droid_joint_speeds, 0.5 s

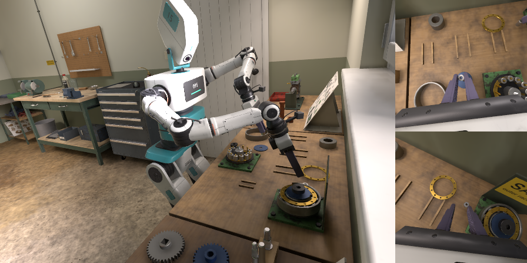R joints 74 33 -66 70 -112 76 13, 669 -210 874, 37 15 -92, 34 -94 -2, 38. L joints 113 24 -113 115 -99 71 94, 466 75 905, 38 2 -93, 4 -100 0, 19. Torso joints 309. Base. Camera 755 -1019 1363, -49 79 -36, 87 48 -12

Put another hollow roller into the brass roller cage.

[0.08, -0.18, -0.01, -0.41, 0.00, 0.01, -0.07, 0.71, -0.07, -0.35, 0.23, -0.12, 0.10, -0.17, -0.73, 1.00, 0.000, 0.000, 0.000, 0.000]
